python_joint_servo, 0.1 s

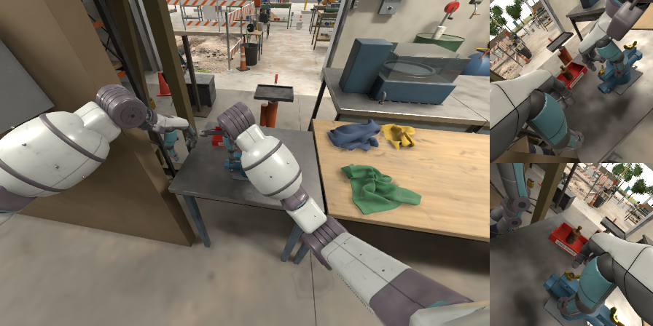R joints 58 13 -27 110 5 -102 36, 752 -79 137, 2 0 -100, 99 -14 2, 47, tips 23 12 153, 22 104 154, 8 54 93. L joints 84 44 -56 109 61 -71 19, 738 103 194, 0 0 -100, -80 60 0, 61, tips 21 -17 153, 33 -99 155, 9 -99 155. Torso joints 463. Base. Head -12 45. Camera 204 -17 624, 69 -15 -71, -21 -98 0
right.servo_j([1.013, 0.220, -0.478, 1.915, 0.080, -1.780, 0.627])
right.gripper.move(0.047)
right.move_thumb(0.023, 0.012, 0.153)
right.move_index(0.022, 0.104, 0.154)
right.move_middle(0.008, 0.054, 0.093)
left.servo_j([1.469, 0.770, -0.984, 1.899, 1.060, -1.248, 0.333])
left.gripper.move(0.061)
left.move_thumb(0.021, -0.017, 0.153)
left.move_index(0.033, -0.099, 0.155)
left.move_middle(0.009, -0.099, 0.155)
torso.move(0.463)
base.move(0.000, 0.000, 0.000)
head.move(-0.210, 0.791)

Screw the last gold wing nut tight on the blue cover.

right.servo_j([1.022, 0.203, -0.481, 1.915, 0.051, -1.832, 0.671])
right.gripper.move(0.049)
right.move_thumb(0.022, 0.011, 0.153)
right.move_index(0.022, 0.105, 0.154)
head.move(-0.212, 0.790)
